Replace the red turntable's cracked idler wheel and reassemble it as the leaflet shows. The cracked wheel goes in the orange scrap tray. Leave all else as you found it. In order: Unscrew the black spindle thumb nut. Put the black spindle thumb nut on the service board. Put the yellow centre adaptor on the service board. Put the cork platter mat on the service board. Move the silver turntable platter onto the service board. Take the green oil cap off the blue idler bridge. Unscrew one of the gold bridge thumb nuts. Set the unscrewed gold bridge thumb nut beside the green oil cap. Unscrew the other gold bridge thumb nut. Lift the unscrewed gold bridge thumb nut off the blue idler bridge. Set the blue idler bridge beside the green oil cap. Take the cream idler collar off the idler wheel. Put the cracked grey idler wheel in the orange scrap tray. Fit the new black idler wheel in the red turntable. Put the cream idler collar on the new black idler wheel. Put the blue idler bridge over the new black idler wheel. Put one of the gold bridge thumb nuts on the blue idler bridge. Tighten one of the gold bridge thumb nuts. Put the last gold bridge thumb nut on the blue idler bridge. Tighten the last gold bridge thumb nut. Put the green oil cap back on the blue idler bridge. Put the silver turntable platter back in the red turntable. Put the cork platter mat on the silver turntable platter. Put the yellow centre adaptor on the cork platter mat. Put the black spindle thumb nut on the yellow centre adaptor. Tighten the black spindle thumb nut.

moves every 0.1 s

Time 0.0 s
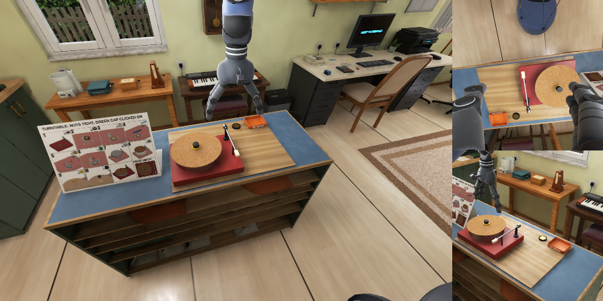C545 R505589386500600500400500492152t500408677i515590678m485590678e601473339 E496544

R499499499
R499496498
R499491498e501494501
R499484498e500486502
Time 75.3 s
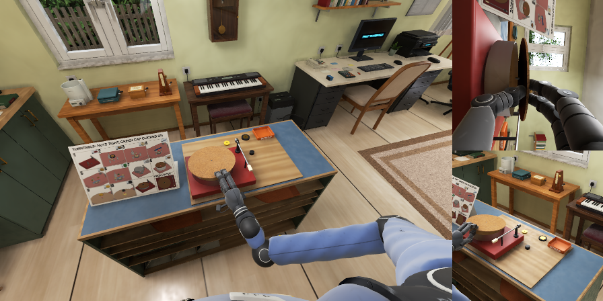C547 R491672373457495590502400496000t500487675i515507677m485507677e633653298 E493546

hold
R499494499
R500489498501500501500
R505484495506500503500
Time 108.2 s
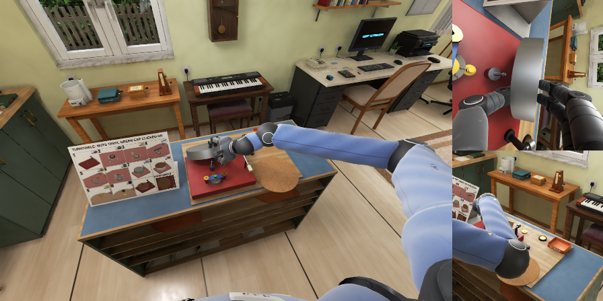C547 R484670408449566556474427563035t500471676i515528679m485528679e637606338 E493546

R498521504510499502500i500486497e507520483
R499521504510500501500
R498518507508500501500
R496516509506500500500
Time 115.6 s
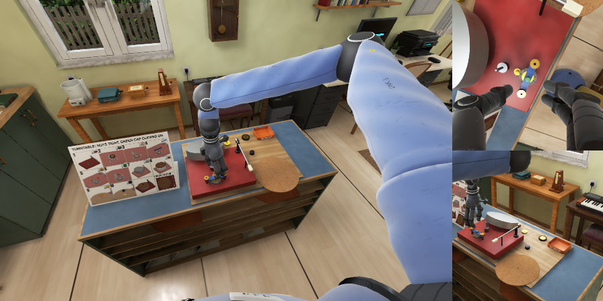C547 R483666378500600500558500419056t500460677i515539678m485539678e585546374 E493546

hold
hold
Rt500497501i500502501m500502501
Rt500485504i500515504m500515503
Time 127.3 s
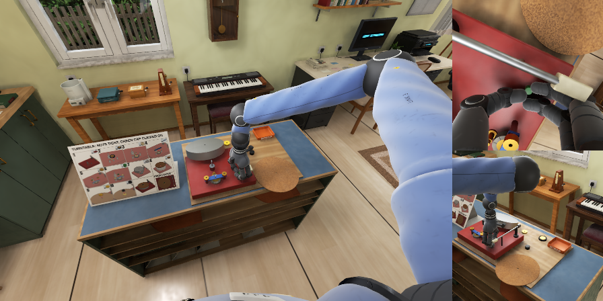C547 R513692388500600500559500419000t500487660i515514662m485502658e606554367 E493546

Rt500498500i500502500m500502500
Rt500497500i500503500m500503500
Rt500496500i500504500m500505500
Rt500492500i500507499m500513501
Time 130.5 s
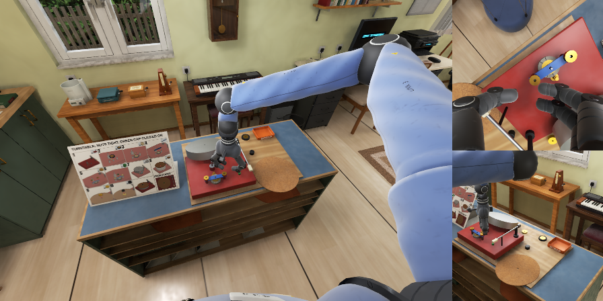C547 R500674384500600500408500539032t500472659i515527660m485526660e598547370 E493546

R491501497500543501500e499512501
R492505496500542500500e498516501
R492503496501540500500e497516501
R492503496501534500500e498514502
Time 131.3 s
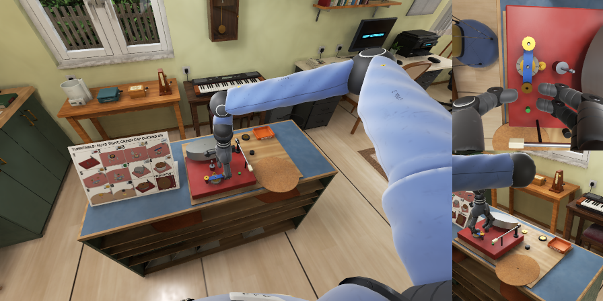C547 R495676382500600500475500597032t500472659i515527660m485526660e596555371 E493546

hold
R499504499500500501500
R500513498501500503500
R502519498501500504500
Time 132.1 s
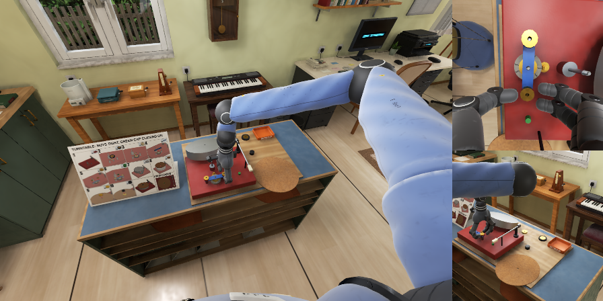C547 R496685382496600501475498597032t500472659i515527660m485526660e599561369 E493546

hold
hold
R499499499t500504500i500495500m500495500
hold
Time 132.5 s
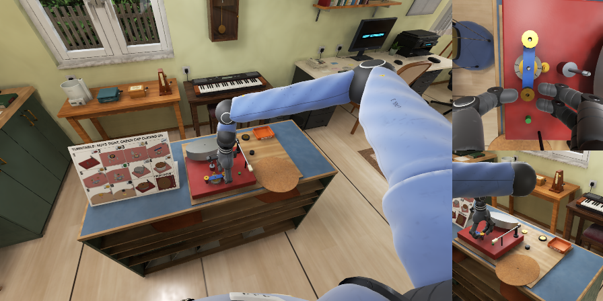C547 R496684382496600501475498597030t500473659i515526660m485525660e600561370 E493546

Rt500504500i500495500m500495500
Rt500503500i500495500m500495500
Rt500503500i500495500m500495500
Rt500498500i500495500m500495500
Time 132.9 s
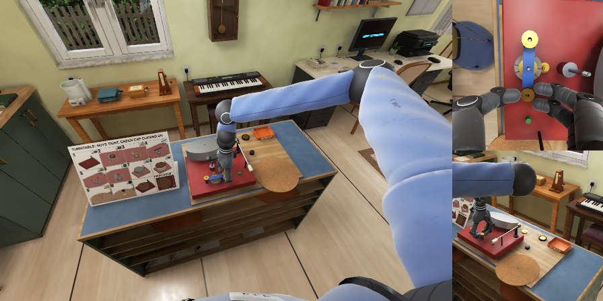C547 R496684382496600501475498597020t500477659i515519660m485519660e600561370 E493546

Rt500497499i500495500m500495500
Ri500495500m500495500
Ri500498500m500495500
Ri500500499m500495500
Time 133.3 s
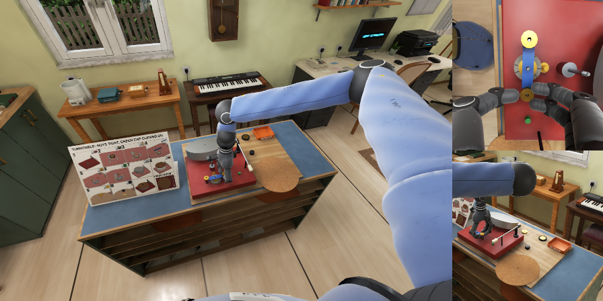C547 R496684382496600501475498597017t500474658i515515661m485513660e600561369 E493546

Rt500507498i500496498m500497498
Rt500512496i500492496m500494496
Rt500515494i500489495m500491494
Rt500511495i500491495m500492495
Rt500509496i500491496m500492496
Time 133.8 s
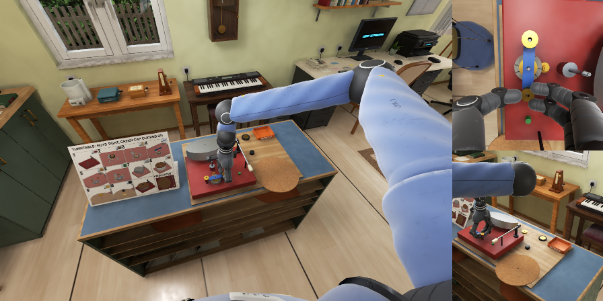C547 R496685382496600501475498597012t500479658i515514660m485512660e600561369 E493546

hold
hold
R499499499500491500500e501496500
R499499499501481500500
R499499499502468500500t500509496i500490495
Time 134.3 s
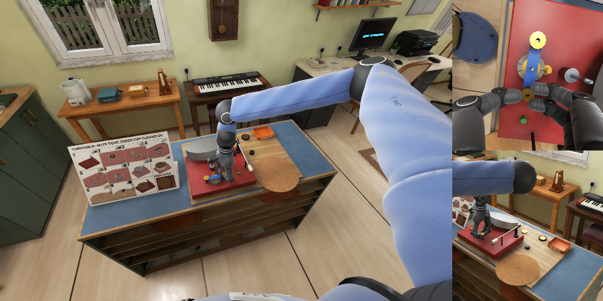C547 R496684382495600501457497590012t500479658i515514660m485512660e599559370 E493546

R499499499502457499500t500511495i500489495m500491496
R499499498502452499500t500512494i500488494m500490495e494487502
R499499498502450499500
R500499498502451499500t500512494e497486502
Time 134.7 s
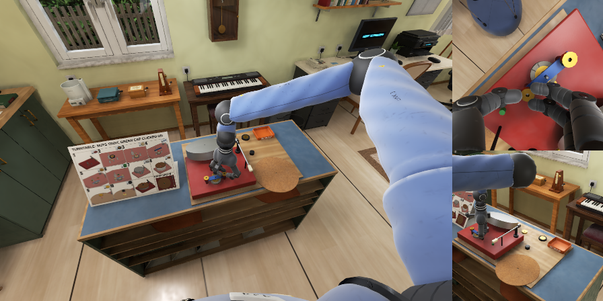C547 R496685382496600501409496541011t500479657i515514660m485512660e597555370 E493546

R500499498502450500500
R500499498502451500500e496486500
R500499498502450499500
R500499498502450499500
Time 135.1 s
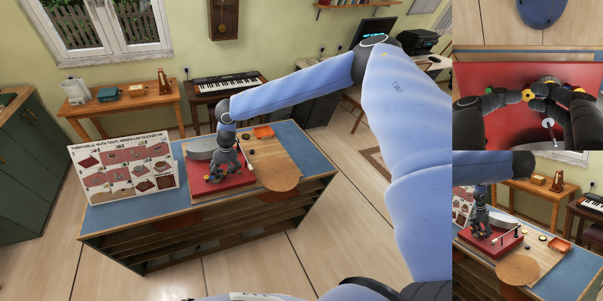C547 R496683382496600500405496470011t500479658i515514660m485512660e595547371 E493546

R500498499502451499500e495486501
R500499498502450500500
R501499498502451500500e492485501
R501499499502451500500
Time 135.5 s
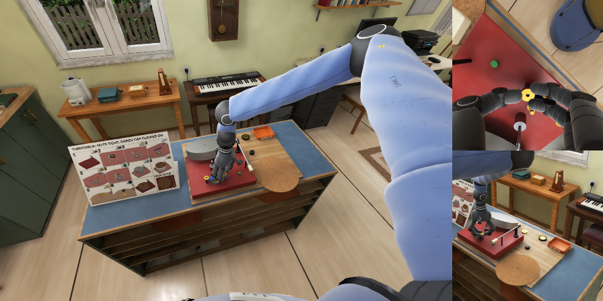C547 R496685382496600500449498414011t500479658i515514660m485512661e592542371 E493546

R501499499502451499500
R501499499503450499500e492486500
R501499499502449500500
R501499499502449500500e492483499
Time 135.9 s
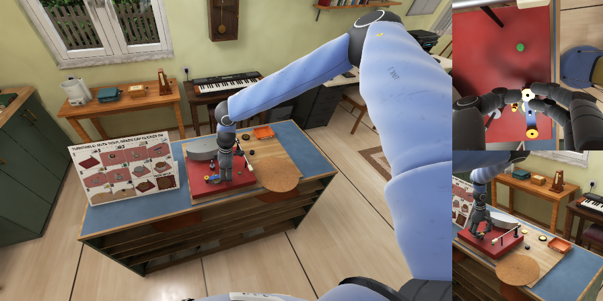C547 R496684382496600500521501402011t500479658i515514660m485512660e588535372 E493546

R501499499502449500500
R501499500502449499500
R501499500502448499500e488484500
R501499500502448500500
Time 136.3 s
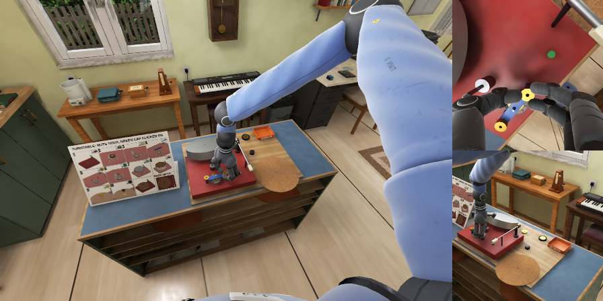C547 R496684382496600501582504443011t500479658i515513660m485511660e582528372 E493546

R501499500502448500500e488484499
R501499500502448500500
R500499500502448499500e484484499
R500499500502449499500
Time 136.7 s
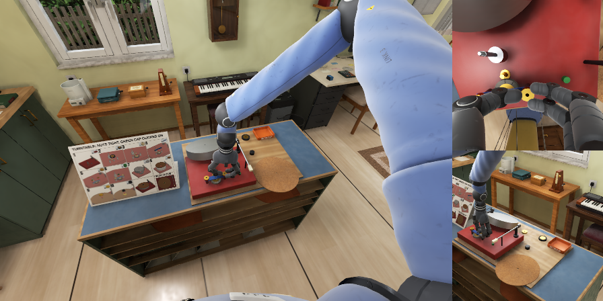C547 R496684381496600501599504515010t500479658i515513660m485511660e576520371 E493546

R500499500502448499500e482483498
R500499500502448500500
R500499500502448500500e481484497
R500499500502449500500
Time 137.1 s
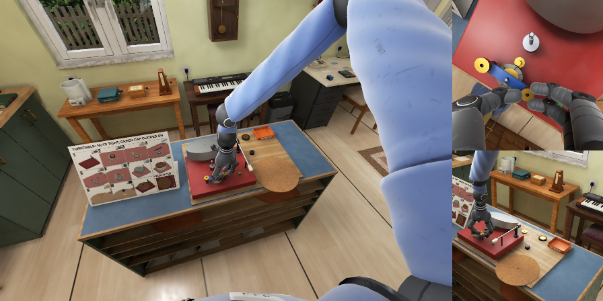C547 R496684382495600500561503579010t500479658i515514660m485511660e568513370 E493546

R500499500502450499500
R500499500502459499500
R499499499501478500500i500487493
R500499499501494500500
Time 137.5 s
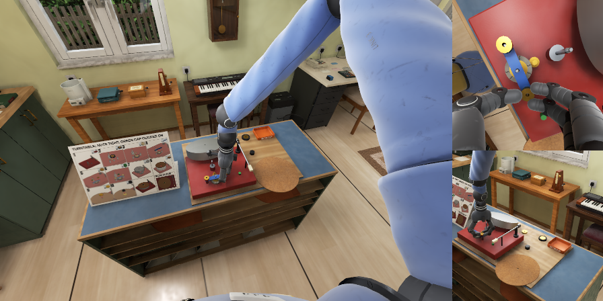C547 R496684382496600500519501598010t500479658i515514660m485511660e562508369 E493546

Rt500511495i500488493m500492496
Rt500509496i500490494m500494497
R499499499500500500500i500489494
hold
hold
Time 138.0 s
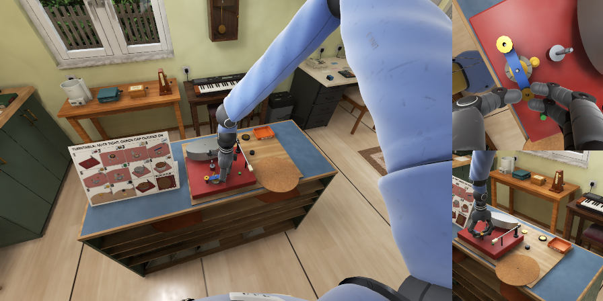C547 R496684382495600500519501598011t500479658i515514660m485511660e562508369 E493546

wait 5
Rt500507497i500492495m500495497
Rt500502499i500497498m500498499
Rt500499500i500501500m500501500
Rt500498500i500502500m500502500
Rt500497500i500503500m500503500
Rt500496500i500504500m500504500
Rt500494500i500510499m500512499
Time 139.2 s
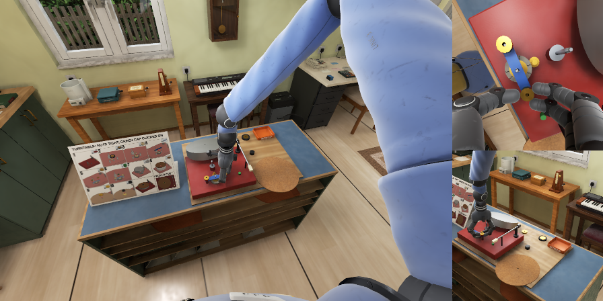C547 R496684382495600500519501598018t500475658i515517661m485515660e562508369 E493546

Rt500497501i500508500m500511500
Rt500501501i500504500m500507500
hold
hold
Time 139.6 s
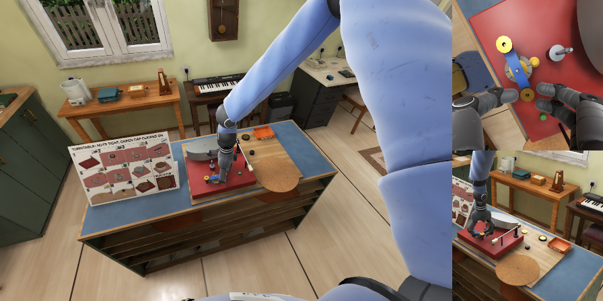C547 R496684382495600500519501598028t500473659i515524660m485524660e562508369 E493546

R499498499500501500500t500501500e506506502
R499498499500504500500e513511503
R499498499500513500500e526523505
R499499498499524500500e535532506
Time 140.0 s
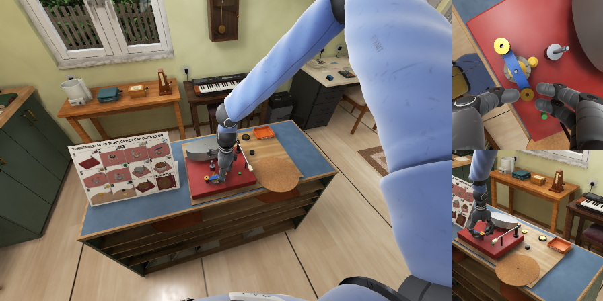C547 R496684382495600501527501596027t500474659i515524660m485524660e568512370 E493546

R500499498499537500500
R500499499498546500500
R498498499498550500500
R498499499498551500500
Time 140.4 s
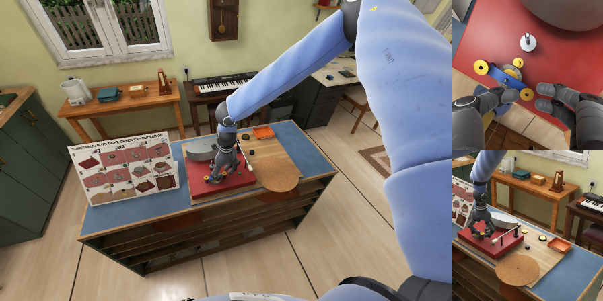C547 R496684381495600500578503562027t500474659i515524660m485524660e578522371 E493546

R498499499498551500500
R499500499498551500500
R500499499499552500500e513518501
R500499499499551500500
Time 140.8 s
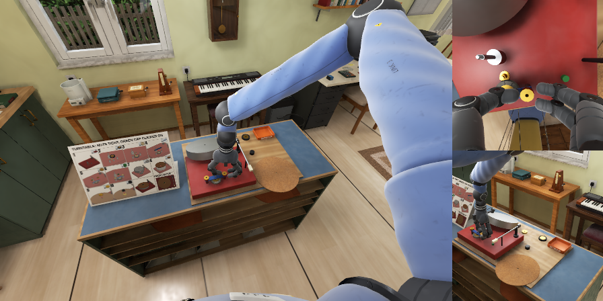C547 R496684382496600500600504492027t500474659i515524660m485524660e585530372 E493546

R499498499498551500500
R498499498498551501500e512519500
R499499499498552500500
R499500498498551500500
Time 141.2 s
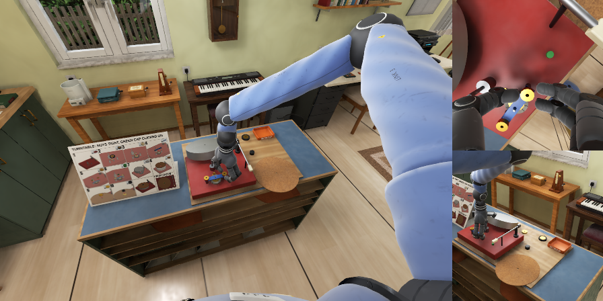C547 R496684382496600500567503426027t500474659i515524660m485524660e589537372 E493546

R499499499498551500500e511518499
R499499499498550500500
R499499499498551500500e509516499
R499498499499551500500
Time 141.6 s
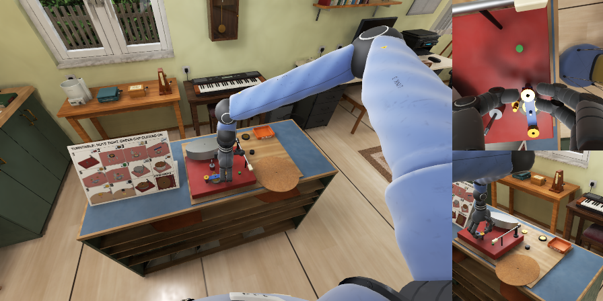C547 R496683382495600500499500400027t500474659i515524660m485524660e593543371 E493546

R499499498499551500500e509517499
R499499498498549500500
R499499499498549500500e507514499
R499500499498549501500
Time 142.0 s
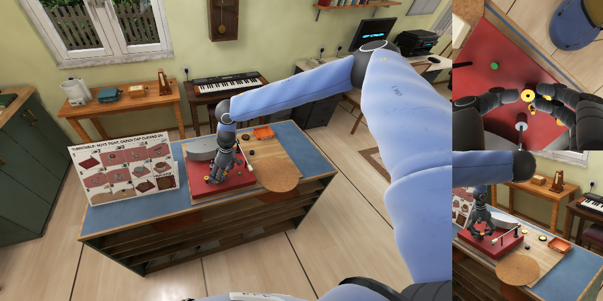C547 R496684382496600500432497427027t500474659i515524660m485524660e596551371 E493546

R499499499498548501500e507515499
R499499499498547500500
R499498499499545500500e501505500
R499499499499545500500e501503500
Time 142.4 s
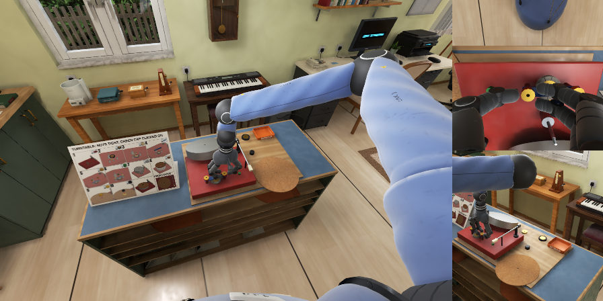C547 R496684382496600500401496487027t500474659i515524660m485524660e598555370 E493546

R499498499498546500500
R499500499498548500500e506515498
R500498500498549500500
R499499499498549501500e504512498
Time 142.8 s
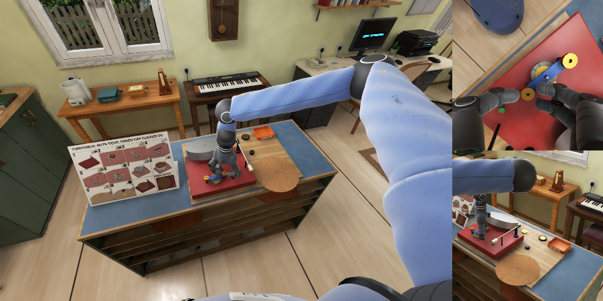C547 R496684382496600500416496554027t500474659i515524660m485524660e599559370 E493546

R499500498499549500500
R498499498499548500500
R499499498498542500500e504513498
R499498499499525500500
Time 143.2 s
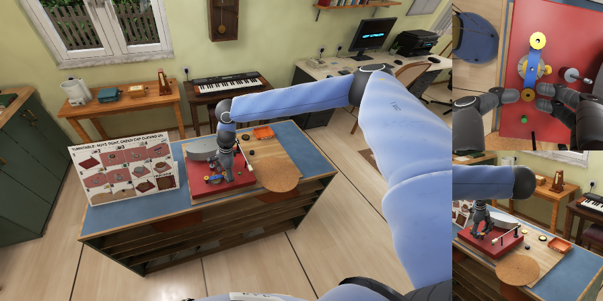C547 R496684382496600500469499595027t500474659i515524660m485524660e601564369 E493546

R499499499500509500500
R499499499
hold
Rt500505500i500495500m500495500
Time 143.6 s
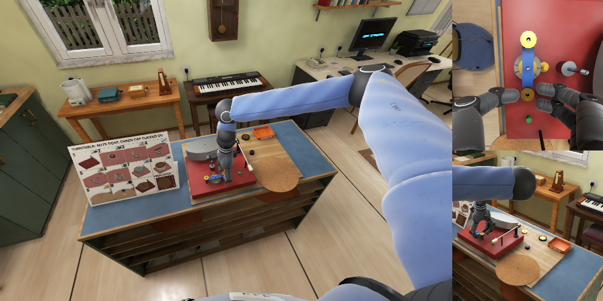C547 R496684382496600500477499597027t500474659i515524660m485524660e601564369 E493546

R499500499
Ri500495500m500495500
R499500499500499500500t500498500i500495500m500495500
Ri500495500m500495500
